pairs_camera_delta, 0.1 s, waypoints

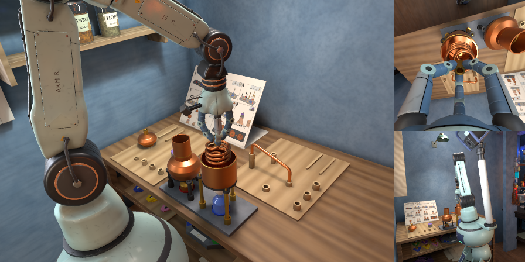R 56 19 789, 8 86 51, -5 -50 86, 13, tips 0 -14 146, 13 8 146, -13 8 146. Base. Camera 1472, -8 -87 -49

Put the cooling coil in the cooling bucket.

position x=-1 y=+4 z=+2 grip=-13 thumb thumb_x=+0 thumb_y=+15 thumb_z=-7 index index_x=-17 index_y=-10 index_z=-11 middle middle_x=+17 middle_y=-10 middle_z=-10 | base forward=+0 left=+0 turn_left=+0.0
